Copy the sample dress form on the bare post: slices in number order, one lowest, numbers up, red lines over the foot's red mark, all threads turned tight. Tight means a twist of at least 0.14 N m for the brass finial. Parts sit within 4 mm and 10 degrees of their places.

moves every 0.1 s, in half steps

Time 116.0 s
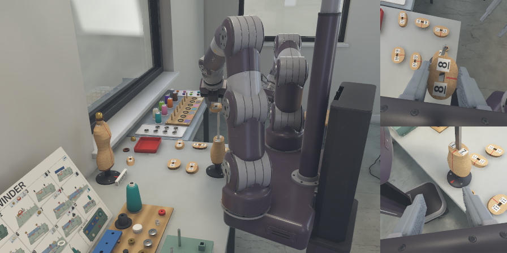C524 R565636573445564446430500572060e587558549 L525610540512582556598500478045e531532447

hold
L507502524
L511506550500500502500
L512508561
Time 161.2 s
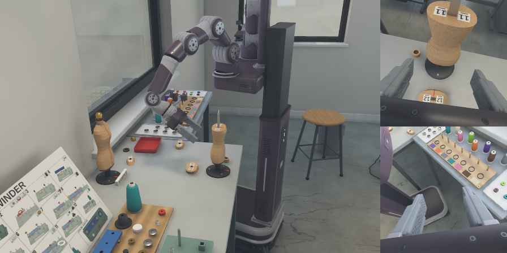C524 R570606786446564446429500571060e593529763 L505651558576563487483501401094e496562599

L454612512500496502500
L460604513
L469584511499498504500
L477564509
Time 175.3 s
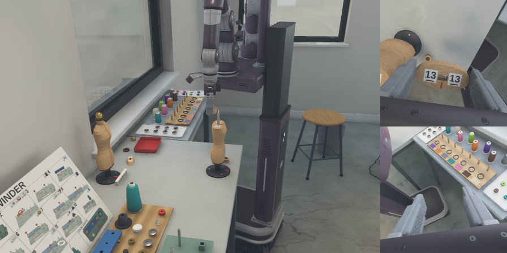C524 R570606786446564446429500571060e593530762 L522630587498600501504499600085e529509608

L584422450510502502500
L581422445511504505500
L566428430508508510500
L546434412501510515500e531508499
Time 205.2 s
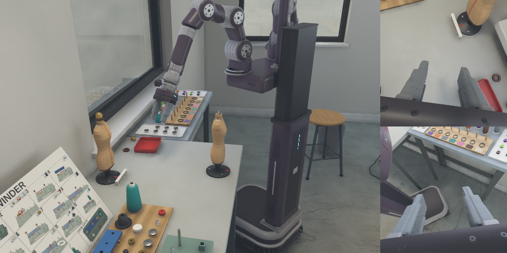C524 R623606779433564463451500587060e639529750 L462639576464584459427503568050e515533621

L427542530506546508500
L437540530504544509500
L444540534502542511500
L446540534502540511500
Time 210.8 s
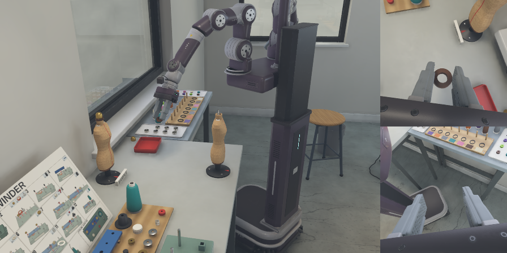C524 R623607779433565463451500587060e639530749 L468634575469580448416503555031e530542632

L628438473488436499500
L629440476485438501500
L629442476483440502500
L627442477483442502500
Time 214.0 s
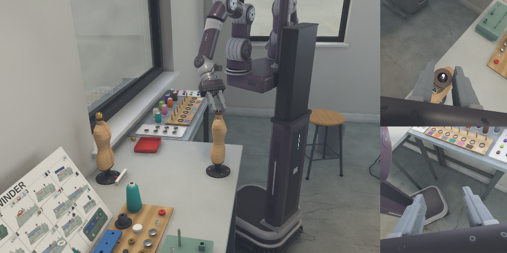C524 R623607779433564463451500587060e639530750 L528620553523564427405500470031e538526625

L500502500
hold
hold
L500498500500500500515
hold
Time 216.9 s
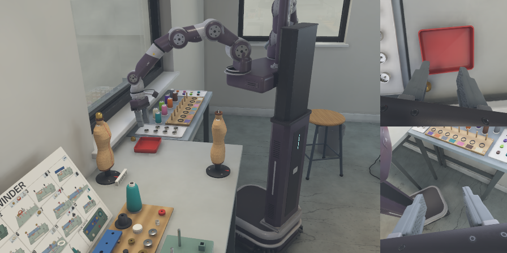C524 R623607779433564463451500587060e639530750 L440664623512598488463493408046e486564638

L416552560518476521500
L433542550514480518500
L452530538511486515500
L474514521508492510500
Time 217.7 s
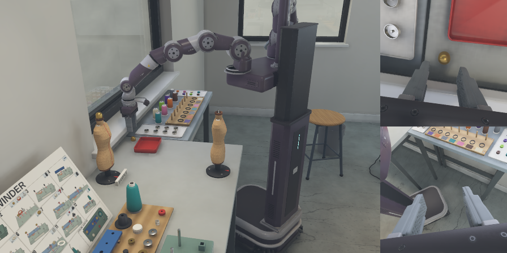C524 R623607779433564463451500587060e639530749 L424674635501600501478501402046e481578640

hold
L502498500
hold
L504496501
hold
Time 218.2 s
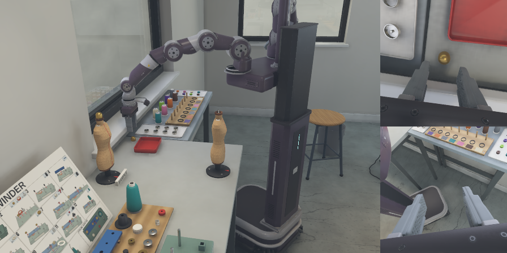C524 R623607779433564463451500587060e639530749 L424674635501600500478501402046e481577640

hold
hold
L502518499
L502538499
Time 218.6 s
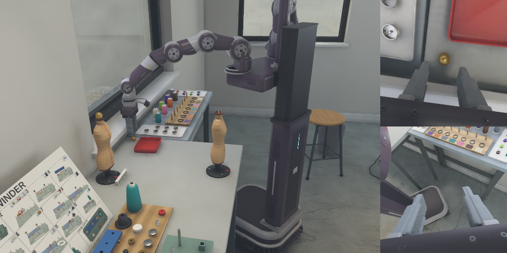C524 R623607779433564463451500587060e639530749 L425677635501600500478501402046e481578640

L503550497
L502550499500500502500
L502540499
L502528500
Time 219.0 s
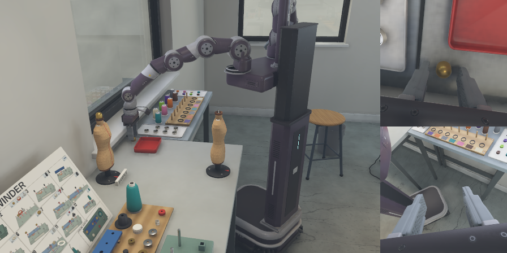C524 R623607779433564463451500587060e639530749 L425687635500600500478500402046e481588640

L502516500
L502510500
L500506498
hold
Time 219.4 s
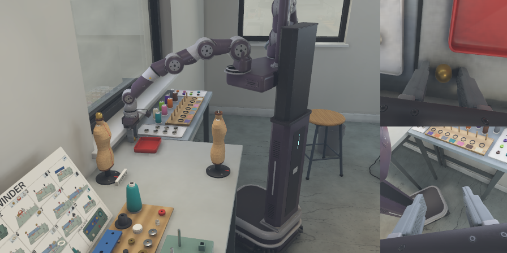C524 R623607779433564463451500587060e639530749 L425689635500600500478500402046e481592640

hold
L502496500500500500460
L502496500500500500460
L502498500500500500460
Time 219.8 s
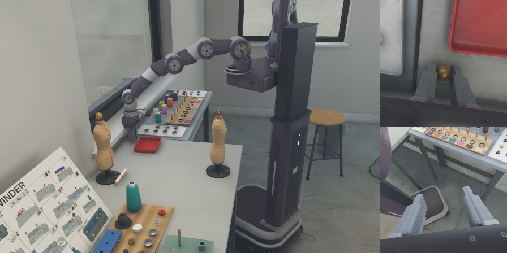C524 R623607779433564463451500587060e639530749 L425689635500600500478500402026e481592640

hold
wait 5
L502470500
L505440495500498500500
L518420476500488498500
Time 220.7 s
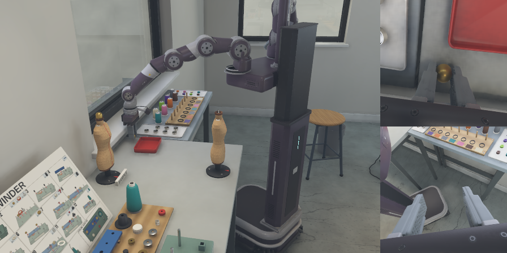C524 R623607779433565463451500587060e639530749 L425683634500600500479500402025e481585640

L538416454501474496500
L559418434501460494500
L573424421502450492500
L577428418502448492500
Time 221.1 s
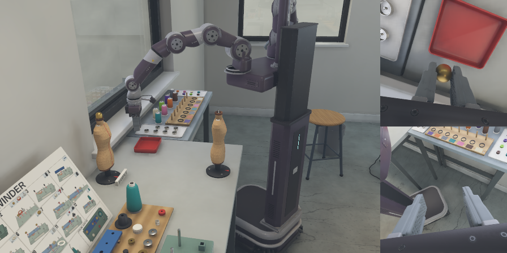C524 R623607779433564463451500587060e639530749 L435667622502600501505501400025e485564632

L577426420502448492500
L578424422499450494500
L582426423499450494500
L586430424499448496500
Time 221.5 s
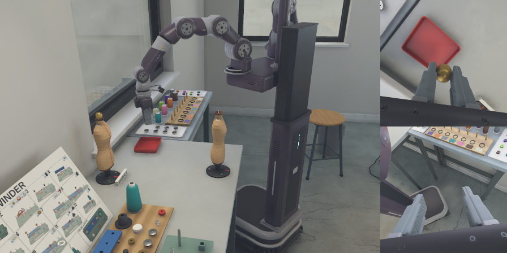C524 R623607779433564463451500587060e639530749 L451652605505600503542501409025e495547622

L590436425499448496500
L594438426499448496500
L595440428499448496500
L593436432499448498500
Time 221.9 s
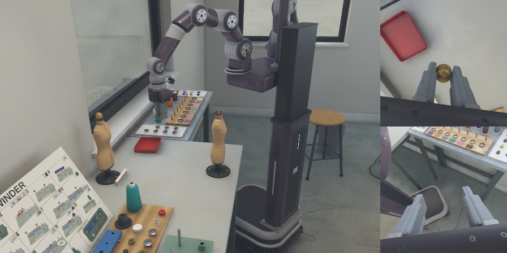C524 R623607779433564463451500587060e639530749 L470639589504600505573500431025e509534615

L592430434496450499500
L591424438496452499500
L589422439496452499500
L588422441494452499500
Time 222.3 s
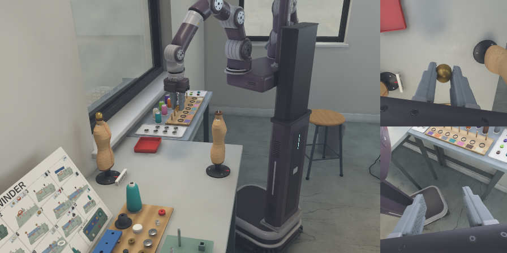C524 R623607779433564463451500587060e639530749 L489624575502600504592500462025e524523612

L592426442494452499500
L599436440496448499500
L603452438496446499500
L601474440496448499500
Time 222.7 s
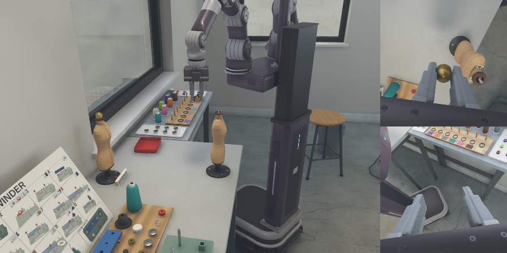C524 R623607779433564463451500587060e639530749 L509611562500600501600500499025e537516612

L596494445496452499500
L578506457498462500500
L557510470498472500500
L531506483499484498500
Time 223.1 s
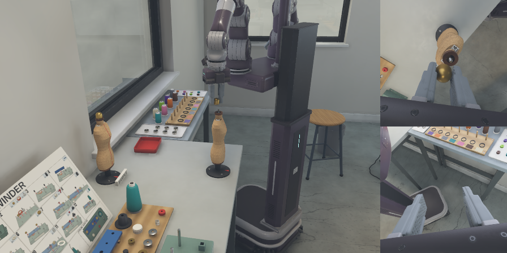C524 R624606779433564463451500587060e639530749 L525611552499600500596500527025e544517607

hold
hold
hold
hold
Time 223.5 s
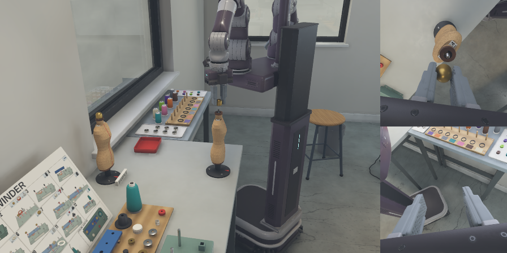C524 R623607779433564463451500587060e639530749 L527612551500600500596500529025e544518607

hold
L500498502
L497498503
hold
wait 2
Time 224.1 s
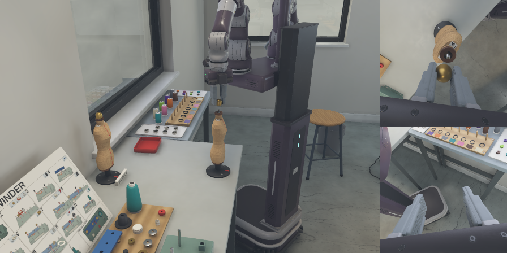C524 R623607779433564463451500587060e639530749 L526612551500600500596500529025e544517607

L502504511500498502500
L502512519
L502516519
L501520515
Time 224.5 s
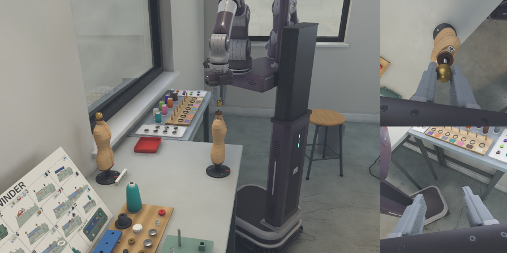C524 R623607779433564463451500587060e639530749 L527614554500600500595500530025e545517608

L500522508
L500524502
L500520500
L500514500
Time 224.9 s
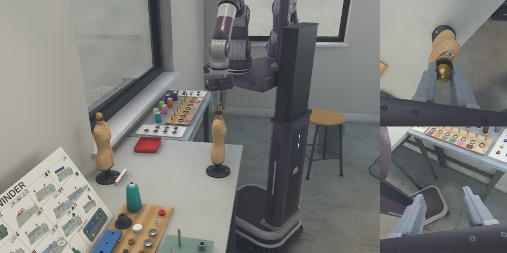C524 R623607779433564463451500587060e639530749 L527619555500600500595500530026e544519606

hold
hold
L500504500
hold
L500504500500506500500
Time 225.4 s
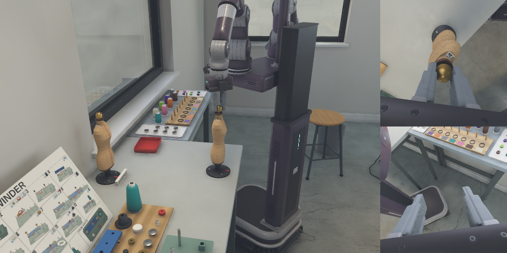C524 R623607779433564463451500587060e639530749 L527619555500600500595500530025e544519606

L500504500500542500500
L500504500500582500500
L500504500500600500500
L500504500500604500500
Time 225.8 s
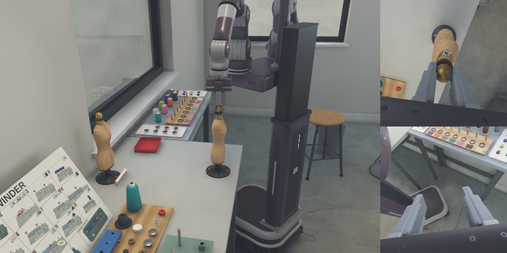C524 R623607779433564463451500587060e639530749 L527619555499600500598501481025e544519606

L500504500500606500500
L500504500499606498500
L500504500499606498500
L500502500500606500500
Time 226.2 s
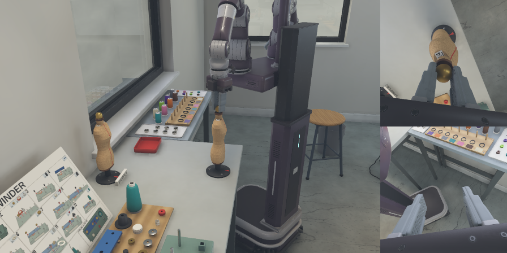C524 R623607779433564463451500587060e639530749 L527620555500600500556500417026e544519606

L500502500500604500500
L500502500499604498500
L500502500499604498500
L500502500500606498500
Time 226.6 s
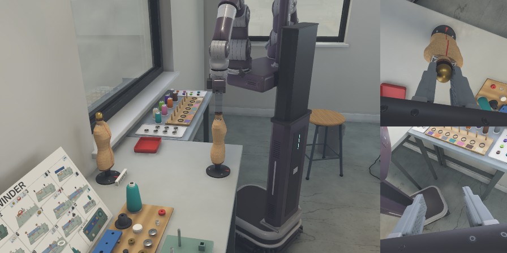C524 R623607779433564463451500587060e639530749 L527620555500600500483500401025e544519606

L500502500500606500500
L500502500498606500500
L500502500498604500500
L500502500500606500500
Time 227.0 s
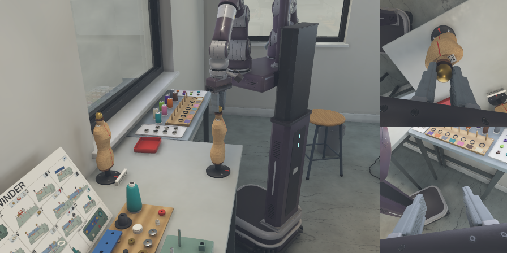C524 R623607779433564463451500587060e639530749 L527620555500600500419500442025e544519606

L500502500500606500500
L500502500498598500500
L500502500498562500500
hold
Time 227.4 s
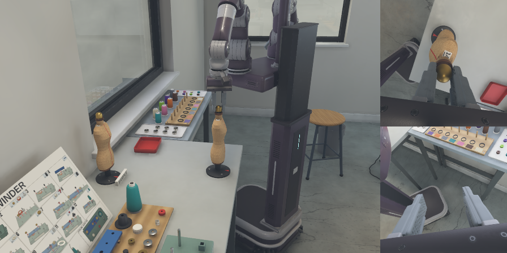C524 R623607779433564463451500587060e639530749 L527620555500600500400500503025e544519606

hold
hold
L500502500500456500511
L500502500500410500500
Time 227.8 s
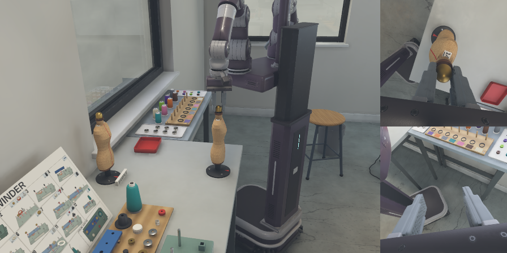C524 R623607779433564463451500587060e639530749 L527620555500600500400500492033e544519606

L500502500500392500500
L500500502500390500500
L500498502500388500500
L500498502500390500500
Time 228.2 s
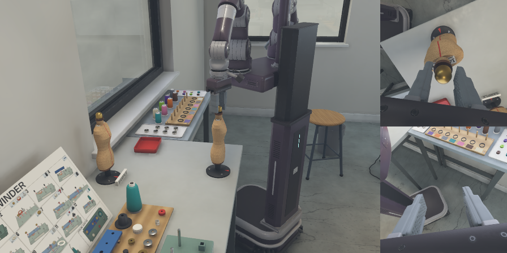C524 R623606779433564463451500587060e639530749 L527620555500600500438500422036e544519606

L500498502500390500500
L500500502500390500500
L500500502500390502500
L500500502500390502500
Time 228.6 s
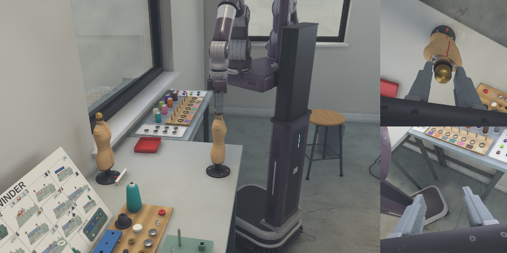C524 R623606779433564463451500587060e639530749 L527620555500600500515500401036e544519606

L500498502502392500500
L498498501502390500500
L498500500500390500500
L500500502500390500500
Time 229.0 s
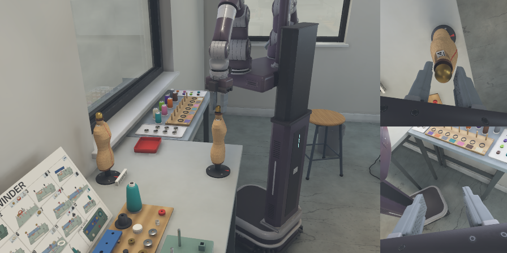C524 R623606779433564463451500587060e639530749 L527620555500600500582500443036e544519606

L500498502500390502500
L500498502500390502500
L500498502500390500500
L500500502500390500500
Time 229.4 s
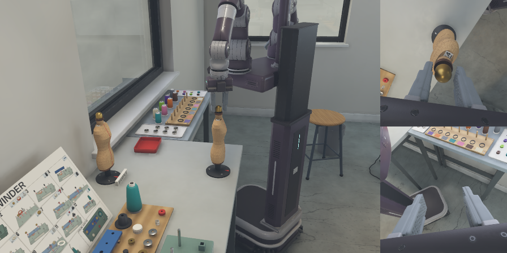C524 R623607779433564463451500587060e639530749 L527620555500600500598500522036e544519606

L500500500500390500500
L500500500500392502500
L498498501500392502500
L500498502500390500500
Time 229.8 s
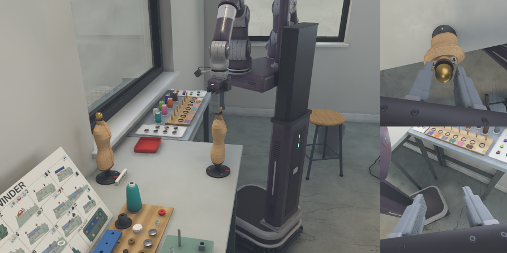C524 R623606779433564463451500587060e639530749 L527620555500600500551500586036e544519606

L500498502500390500500
L500498502500390500500
L500498502500390500500
L500500500500390500500
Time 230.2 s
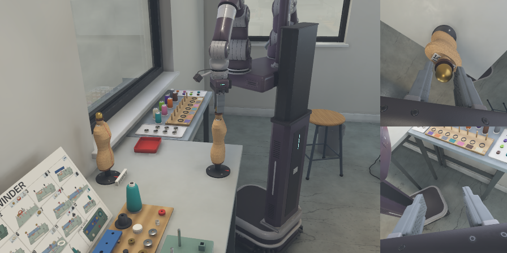C524 R623607779433564463451500587060e639530749 L527620555500600500471500596036e544519606

L498500500500390500500
L498498501498406500464
L500498502498482500500e502502507
L500498502500564500500
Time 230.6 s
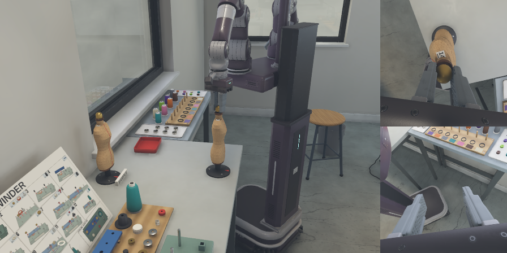C524 R623607779433564463451500587060e639530749 L527620555500600500426500567026e544519606

L500498500500604500500
L502498500500612500500
L502498500500612500500
L500498500500610500500
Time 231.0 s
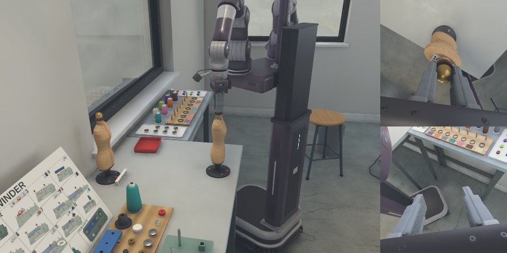C524 R623607779433564463451500587060e639530749 L527620555500600500496500600025e544520606

L500498500500610500500
L500498500498610500500
L500498500498610500500
L500498500500610500500
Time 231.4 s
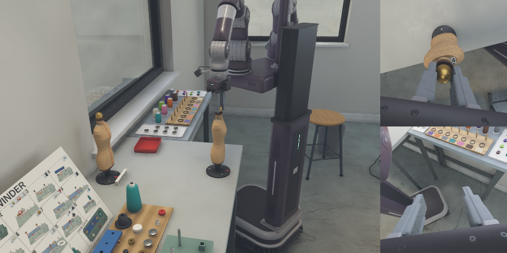C524 R623607779433564463451500587060e639530749 L527620555500600500570500571025e544519606

L500498500500610500500
L500498500498610500500
L500498500498610500500
L500498500499610498500
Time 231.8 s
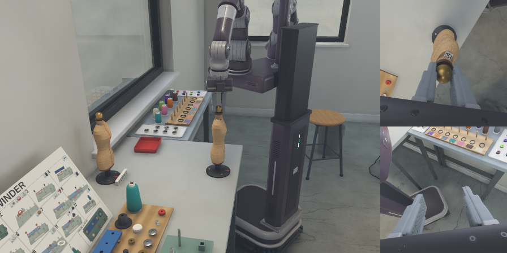C524 R623607779433564463451500587060e639530749 L527620555499600500600501497025e544519606

L500498500499610498500
L500498500500610500500
L500498500500610498500
L500498500499610498500
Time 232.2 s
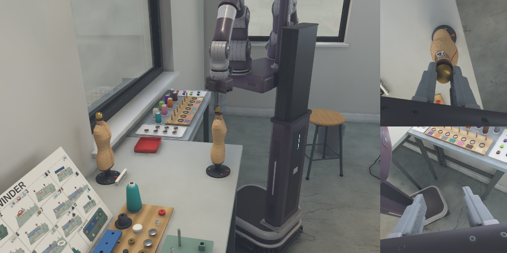C524 R623607779433564463451500587060e639530749 L527620555500600501566501425025e544520606

L500498500498612500500
L500498500498610500500
L500498500498610500500
L500498500498610500500
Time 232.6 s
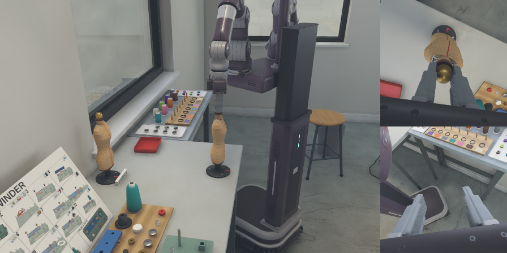C524 R623607779433564463451500587060e639530749 L527620555500600501489501401025e544520606

L500498500498610500500
L500498500498610500500
L500498500498610500500
L500498500498610500500
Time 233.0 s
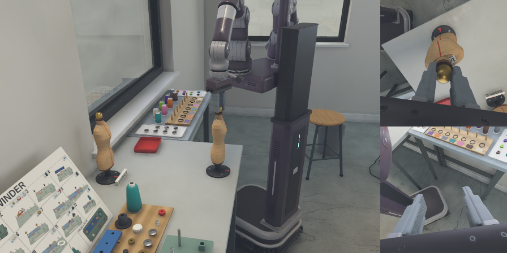C524 R623607779433564463451500587060e639530749 L527620555500600501420501440025e544520606

L500498500498612500500
L500498500498604500500
L500498500500564500500
hold
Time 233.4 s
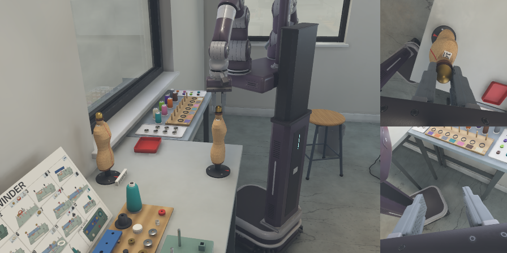C524 R623607779433564463451500587060e639530749 L527620555500600500400500504025e544520606

hold
L500498500498500500500
hold
L500498500500500500500
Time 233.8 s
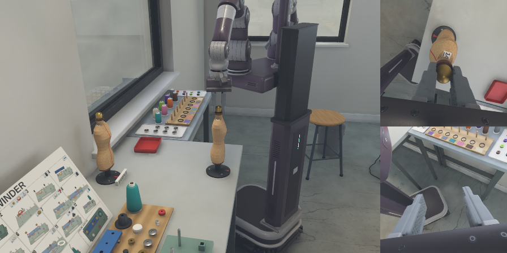C524 R623607779433564463451500587060e639530749 L527620555500600500400500506025e544520606

hold
hold
L500498500500454500511
L500498500500408500500
L501498502500390500500
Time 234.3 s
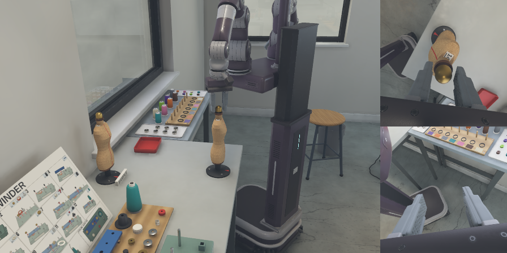C524 R623607779433564463451500587060e639530749 L527620555500600500404500473036e544520606

L499498504500390500500
L499498504500390500500
L500500502500390500500
L500500500500390500500
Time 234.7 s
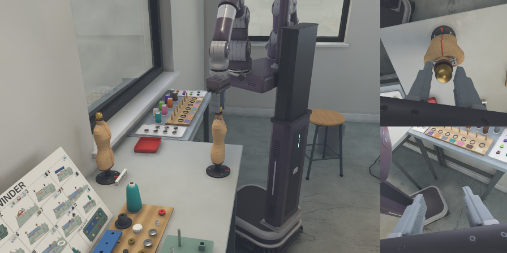C524 R623607779433564463451500587060e639530749 L527620555500600500454500411036e544519606

L500500500500390500500
L498498501500390502500
L498498501500390502500
L500498502500390500500
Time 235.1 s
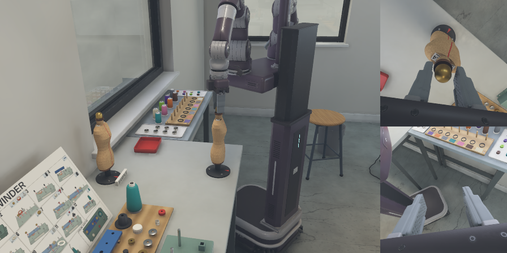C524 R623607779433564463451500587060e639530749 L527620555500600500534500406036e544519606

L500500502500390500500
L500500502500392500500
L500498502500390502500
L500498502500390502500
